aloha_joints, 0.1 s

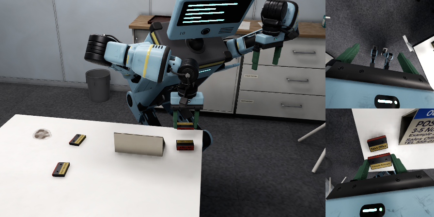R joints 2 131 49 113 118 -79 -99, 500 -272 79, 0 0 -100, -52 -85 0, 61. L joints 163 25 -82 88 -61 111 -110, 503 109 243, 0 0 -100, 0 -100 0, 110. Torso joints 152. Camera 1267 -873 652, -74 49 -46, 54 84 2
[2.849, 0.437, -1.427, 1.534, -1.063, 1.936, -1.912, 1.00, 0.035, 2.289, 0.856, 1.972, 2.068, -1.385, -1.724, 0.56, 0.152]

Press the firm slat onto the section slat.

[2.849, 0.438, -1.427, 1.534, -1.063, 1.935, -1.912, 1.00, 0.014, 2.284, 0.842, 1.991, 2.041, -1.352, -1.713, 0.42, 0.152]
